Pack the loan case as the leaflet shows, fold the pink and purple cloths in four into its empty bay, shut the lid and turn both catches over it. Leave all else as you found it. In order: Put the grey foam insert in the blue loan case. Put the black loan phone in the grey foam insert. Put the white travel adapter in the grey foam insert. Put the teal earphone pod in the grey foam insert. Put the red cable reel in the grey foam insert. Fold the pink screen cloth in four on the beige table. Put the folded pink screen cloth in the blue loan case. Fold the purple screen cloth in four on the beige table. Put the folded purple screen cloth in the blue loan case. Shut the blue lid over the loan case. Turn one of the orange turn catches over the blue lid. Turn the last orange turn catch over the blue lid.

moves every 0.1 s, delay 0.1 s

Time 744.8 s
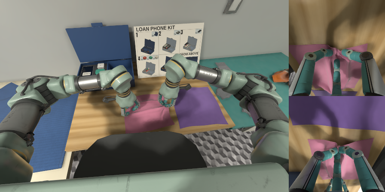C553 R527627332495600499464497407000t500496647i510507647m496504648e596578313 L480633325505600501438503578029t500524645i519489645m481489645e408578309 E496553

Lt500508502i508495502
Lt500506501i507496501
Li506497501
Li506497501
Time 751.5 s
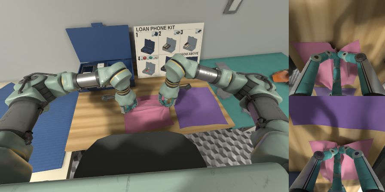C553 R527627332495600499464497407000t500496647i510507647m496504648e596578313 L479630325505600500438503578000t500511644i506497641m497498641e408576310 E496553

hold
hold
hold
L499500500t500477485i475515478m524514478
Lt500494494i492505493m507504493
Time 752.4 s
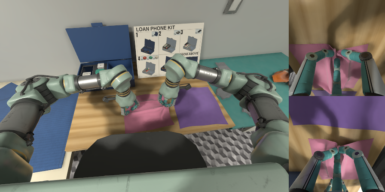C553 R527627332495600499464497407000t500496647i510507647m496504648e596578313 L479633325505600500438503578029t500525645i519489645m482490645e408577309 E496553

L498499502i507496501m494496500
Lt500502501i503499501
L498499502t500501500i501500500m502501499
Lt500495499i494505498m507504498
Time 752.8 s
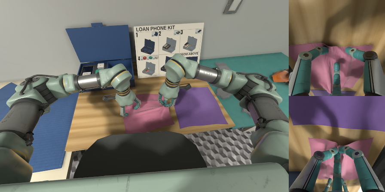C553 R527627332495600499464497407000t500496647i510507647m496504648e596578313 L479632326505600500438503578051t500534646i528483646m471483646e408577309 E496553

L498500502t500490497i488508496m513508496
L499500502t500488496i486509495m514508495
L499499502t500492498i491505497m509505497
Lt500497500i497502500m502501500
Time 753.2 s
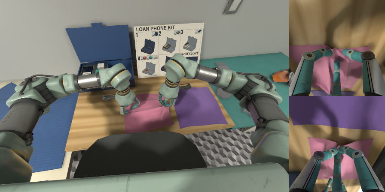C553 R527627332495600499464497407000t500496647i510507647m496504648e596578313 L479633327505600500438503578025t500523643i517490642m483490642e408577309 E496553

L499498501t500501502i502499503m498499503
L499498501t500502502i504498503m496498503
L499499502
L499498502t500501501i502499501m498499501
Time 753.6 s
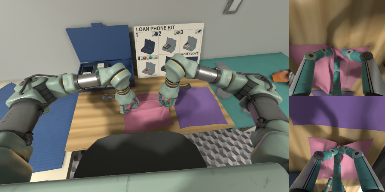C553 R527627332495600499464497407000t500496647i510507647m496504648e596578313 L478633328505600500438503578027t500524645i518490645m482490644e408577309 E496553

L499495501i502499501m498499501
L499491500t500501501
L500486499
L500484498t500509501i509495501m491495501
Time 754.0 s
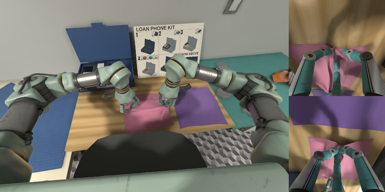C553 R527627332495600499464497407000t500496647i510507647m496504648e596578313 L478631329505600501438503578031t500525646i520489645m480489645e408576309 E496553

L500487498
hold
hold
hold
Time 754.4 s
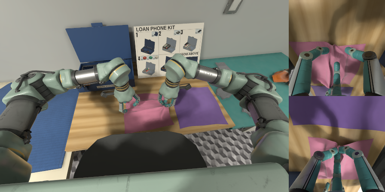C553 R527627332495600499464497407000t500496647i510507647m496504648e596578313 L478627328505600501438503578049t500533647i528484646m472484646e407573310 E496553

hold
L501500497t500495500i497502500m503502500
L502500494i496502500m504502500
L502500491t500495500i496502500
L502500491t500495500i496502500m504502500
L502500491t500496500i496502500m504502500
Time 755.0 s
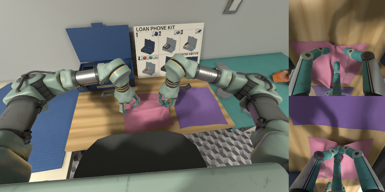C553 R527627332495600499464497407000t500496647i510507647m496504648e596578313 L479628327505600501438503578042t500529647i525485646m474485646e408574310 E496553

L503500491t500499500i499501500m501501500
Lt500492497i491506496m509505496
Lt500499500i499501500m502501500
L500499498t500493498i492505497m508504497
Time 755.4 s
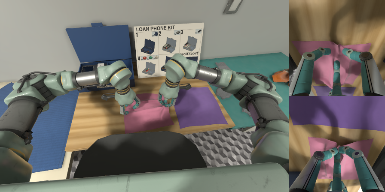C553 R527627332495600499464497407000t500496647i510507647m496504648e596578313 L480628325505600501438503578033t500525646i522488646m478487646e408575310 E496553

Lt500503501i503498502m497499502
hold
Lm496498502
L499501499t500506501i506496501m494496501
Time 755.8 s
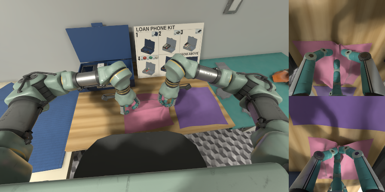C553 R527627332495600499464497407000t500496647i510507647m496504648e596578313 L480628325505600500438503578028t500523646i519489646m481489646e408575310 E496553

L499506499
L499510499
L500512499t500502500
L500509499
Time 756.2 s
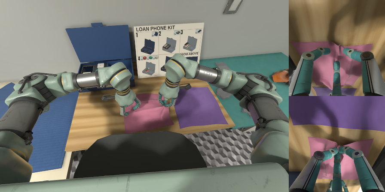C553 R527627332495600499464497407000t500496647i510507647m496504648e596578313 L479630325505600500438503578041t500528647i525486647m475486647e408576310 E496553

L500505499
hold
hold
Lt500495500i496503500m504503500
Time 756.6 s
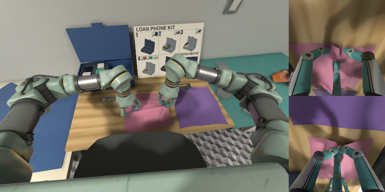C553 R527627332495600499464497407000t500496647i510507647m496504648e596578313 L480632325505600501438503578042t500529646i525485646m475485647e408577309 E496553

hold
Lm504503500
Lt500495500i496502500m505502500
Lt500496500i496502500m505502500
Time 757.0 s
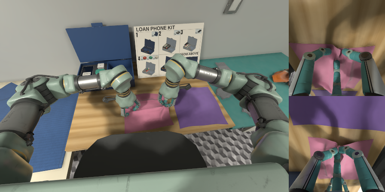C553 R527627332495600499464497407000t500496647i510507647m496504648e596578313 L479632325505600501438503578033t500524646i521488646m478488647e408577309 E496553

Lt500496500m505502500
Lt500496500i496502500m505503500
Lt500496501m505503500
L500501499t500496501i497502501m505503500
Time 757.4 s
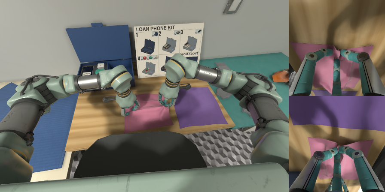C553 R527627332495600499464497407000t500496647i510507647m496504648e596578313 L480632325505600501438503578022t500519646i517490646m483490647e408577309 E496553

Lt500496500i497502500m505503499
L500501498t500495500i496502500m505503500
L500500498t500495500i496503500m505503500
Lt500496500i496502500
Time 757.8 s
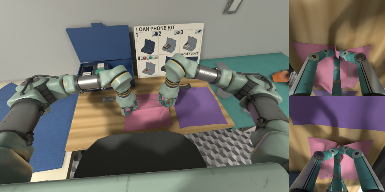C553 R527627332495600499464497407000t500496647i510507647m496504648e596578313 L480633325505600501438503578011t500513646i514492646m489493647e408577309 E496553

Lt500496500i496502500m505503499
L500501499t500495500i496502500m506503499
Lt500495500i496503500m506504499
Lt500500499i495503500m504503499
L500501498t500500499i495504499m502502498
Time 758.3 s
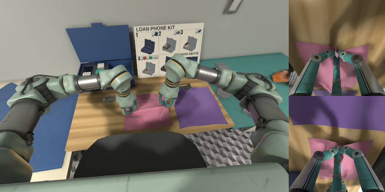C553 R527627332495600499464497407000t500496647i510507647m496504648e596578314 L480632325505600501438503578005t500510648i510493648m492494649e408577309 E496553

R500499499 Lt500490495i491506494m512508493
L499501499t500477487i477514481m527516479
Lt500467477i466520466m538523463
Lt500466475i464522462m539525458
Lt500467475m538525458
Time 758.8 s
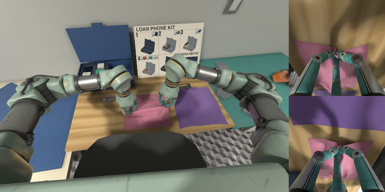C553 R527627332495600499464497407000t500496647i510507647m496504648e596578313 L480632325505600501438503578001t500507646i507494646m495494647e408577309 E496553

hold
L499501498
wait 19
L500495498
L500489498
L500484499
L499483499
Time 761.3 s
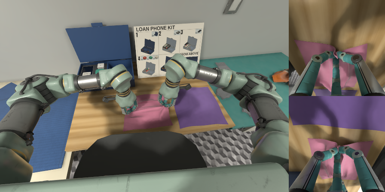C553 R527627332495600499464497407000t500496647i510507647m496504648e596578313 L480631324505600501438503578001t500507646i507494646m495494647e408577309 E496553

L499487499
hold
hold
hold
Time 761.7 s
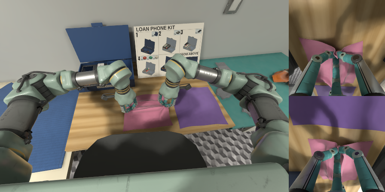C553 R527627332495600499464497407000t500496647i510507647m496504648e596578313 L480627324505600501438503578001t500507646i507494646m495494647e408574310 E496553

hold
R500484499 L500484499
R500469499 L499469499
R500453500 L499453499
R501446500 L499447499
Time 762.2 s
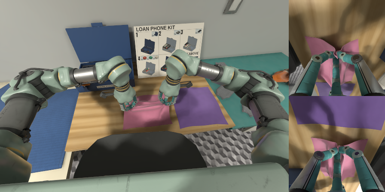C553 R527621332495600499464497407000t500496647i510507647m496504648e596576314 L479621324505600501438503578001t500507646i507494646m495494647e408571311 E496553

R500442503501500500500 L498443502501500501500
R499443509503500500500 L498443509503500501500
R497451524507500501500 L495451524507500501500
R495461539512500502500 L493461540512500502500
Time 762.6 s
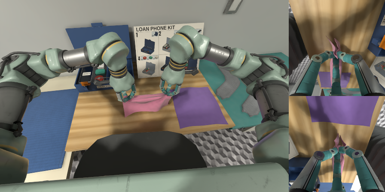C553 R527603334495600501464499407000t500496647i510507647m496504648e596563317 L479603327505600503438501578001t500507646i507494646m495494647e408559313 E496553

R493477552516500502500 L491477554516501502500
R492490558518501502500 L491490560518501503500
R493505551518501502500 L492504552518501503500
R495514536517501502500 L494514537517501503500
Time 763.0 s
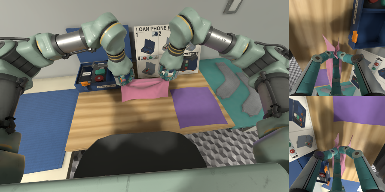C553 R524595352492598518463514408000t500496647i510507647m496504648e593556320 L477595345502598520438486577001t500507646i507494646m495494647e408549314 E496553

R499524509513500502500e508520494 L497524510513501502500
R502529484508500501500 L501529485508500501500
R505528465504500501500 L504528465504500500500
R506524455 L506523455502500500500e499511499
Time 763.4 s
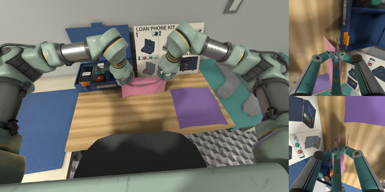C553 R524603355490595531462525411000t500496647i510507647m496504648e595561318 L476603348500594533439474575001t500507646i507494646m495494647e408552313 E496553

R507519452 L506519452e502506500
R507517452499500500500 L506518451499500500500
R507518453497500499500 L506519452497500500500
R506522454496500499500 L506522454495500499500e507515501
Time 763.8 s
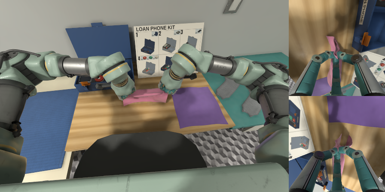C553 R526610340490594532462526411000t500496647i510507647m496504648e600567315 L478610333501594534439473575001t500507646i507494646m495494647e408556313 E496553

R505525457495500499500 L505525458495500499500e507512502
R505528461494500499500 L504528461494500499500
R505530466494500499500e505516492 L504531465494500500500
R504531470494500499500e504511493 L503531470494500500500
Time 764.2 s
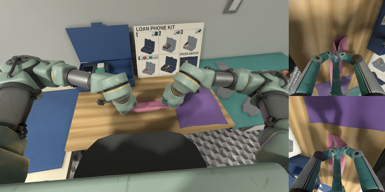C553 R528618326491596526462521410000t500496647i510507647m496504648e602572312 L480619319501596529439478576001t500507646i507494646m495494647e410560314 E496553

R503529476494500499500 L502529476494500499500
R502527481495500499500 L501527482495500499500
R501517489 L501518489496500499500
hold
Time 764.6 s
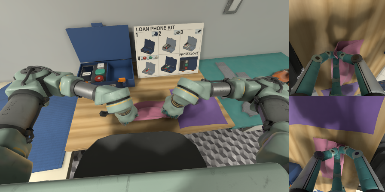C553 R529629318492598520462516409000t500496647i510507647m496504648e603577310 L481630311502597522439484577001t500507646i507494646m495494647e412569313 E496553

R500502498499500500500
hold
R500499499
hold
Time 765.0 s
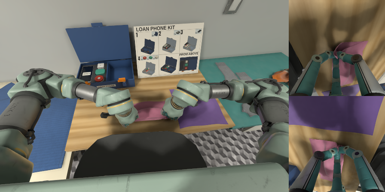C553 R529631317492598519462515409000t500496647i510507647m496504648e604578309 L481631311503598521439485578001t500507646i507494646m495494647e412571313 E496553

Rt500528477i464478466m537478461 Lt500471479i468521468m534523464
Rt500511490i480487484m519488482 Lt500487490i483512485m518514483
Rt500490498i502500497m494502496 Lt500508499i505500498m495500497
Rt500482500i510505500m485508499 Lt500515501i513495501m486495500
Rt500481501i512507501m483511500 Lt500517501i515493502m483494501
Lt500512501
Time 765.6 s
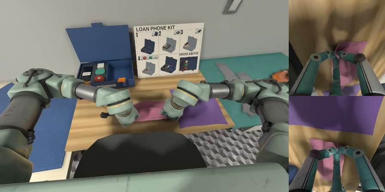C553 R529630317492598519462514408007t500488645i511506644m492504644e604578309 L481631311502598521439485578007t500513645i510494644m492494644e412571313 E496553

Rt500496501i504503501m494504501 Lt500504500i505497501m494497501
Rt500501501m499500501 Lt500499500m499499500
R500493500500499500500t500502500i499500500 L499493499i499500500m501500500
R501484502500497500500 L498484499500499500500
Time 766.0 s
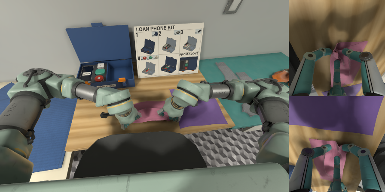C553 R529630317492598519462515408033t500475647i521512647m479512646e604578309 L481631311502598521439485578032t500524646i521488647m479488647e412571313 E496553

R500477509499490499500 L498477499499497500500
R496476519498480497500 L501476500498493500500
R493478528497469496500 L504478501496490499500
R490479534497463496500 L506479503495487499500
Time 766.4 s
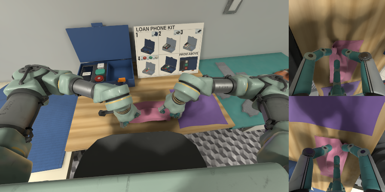C553 R529625320491598517472514405031t500477646i520512647m480511647e604573310 L481625311502598520436486576030t500523646i520488646m480488647e412567314 E496553

R488481536496459496500 L508481503495486499500
R485483534496458496500 L511483503495486499500
R481486530496458496500 L516486503495486499500
R477490524496458496500 L522490503495486499500
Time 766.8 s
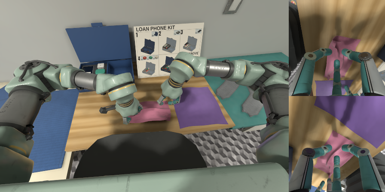C553 R526619332490599508517510402031t500477646i520512647m480511647e600564315 L483619312500599514425490566030t500523646i520488646m480488647e415565315 E496553

R471495519497458496500 L529495503495486499500
R466500514497458495500 L535500503495486499500
R463503510497458496500 L538503504495486499500
R463504507497460496500 L538505504495487499500
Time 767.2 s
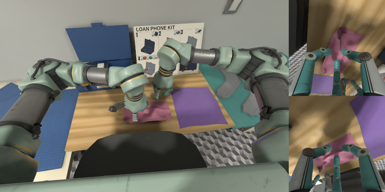C553 R517617339493600499562503421031t500477646i520512647m480511647e589557322 L492617313499600508415495553030t500523646i520488646m480488647e424566318 E496553

R467504505497465497500 L534505503496488499500
R473503503497472497500 L528504502497491499500
R481502502498480498500 L519502500498493499500
L511500500
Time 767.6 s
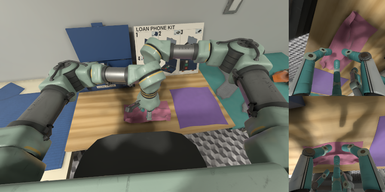C553 R506619341499600493589497454031t500477646i520512647m480511647e573553326 L504619314499600503408498540030t500523646i520488646m480488647e436569319 E496553

L504499499
hold
hold
hold
